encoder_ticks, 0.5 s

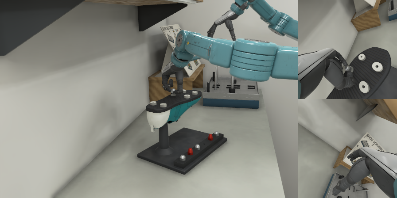R joints 118 41 -72 99 78 -98 55, 532 -196 354, 0 0 -100, 100 0 0, 96, tips 15 -12 123, 21 106 124, 4 106 125. L joints 111 47 -94 90 86 -60 21, 606 213 195, -1 1 -100, -90 43 1, 12, tips 18 -28 107, 17 -65 108, 7 -43 67. Torso joints 273. Base. Camera 197 1125 470, 47 -84 -28, -88 -48 -5
3393,2519,1234,3175,2935,928,2670,96,15,-12,123,21,106,124,4,106,125,3308,2578,975,3072,3022,1367,2286,12,18,-28,107,17,-65,108,7,-43,67,273,0,0,2048

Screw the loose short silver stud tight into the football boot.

3394,2519,1235,3174,2935,927,2669,96,15,-12,123,21,106,124,4,106,125,3330,2428,950,3082,2787,996,3092,9,17,-31,107,17,-62,108,7,-43,74,272,0,0,2048
